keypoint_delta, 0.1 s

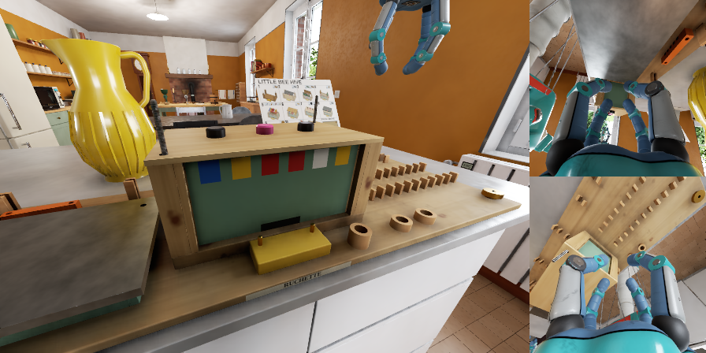R 206 -37 343, 0 100 2, 32 2 -95, 40, tips 0 -26 123, 27 0 123, 0 27 123, -27 0 123. L -352 29 134, 54 82 20, -83 48 28, 27, tips 0 21 123, 20 0 123, 0 -20 123, -20 0 123. Base. Head -17 24. Camera 210, 0 41 91, 100 0 0

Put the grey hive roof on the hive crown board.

R544489514487501492512500503t500500500i500500500m500500500r500500500 L463531485530485498522468523i500500500m500500500r500500500 B500500500 E501500
